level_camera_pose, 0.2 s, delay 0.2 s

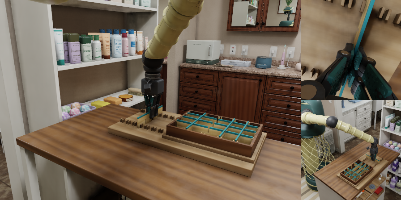R 11 335 938, 0 100 0, -84 0 55, 3. Base. Camera 396, 0 28 96, 100 -1 0
R503584485500600500416500555003 B500500500

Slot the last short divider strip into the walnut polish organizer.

R503580485500600500416500555000
